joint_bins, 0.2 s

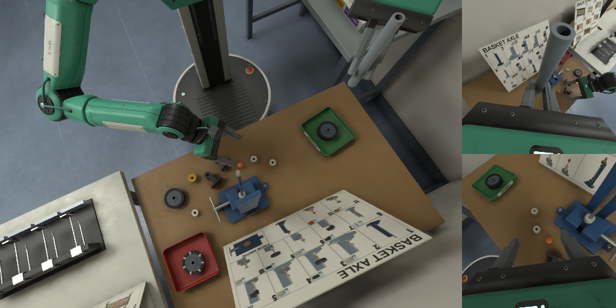R joints 30 42 -52 118 -131 56 -1, 526 -81 103, 37 59 -72, 85 -53 1, 79. L joints 78 55 -57 123 -104 67 25, 579 151 437, 56 -52 -64, -68 -73 0, 15. Torso joints 626. Base. Camera 757 -125 812, -30 4 -95, 34 94 -7

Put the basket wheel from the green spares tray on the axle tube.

133 105 120 122 115 138 134 182 128 128 128 128 128 128 128 17 128 128 128 128
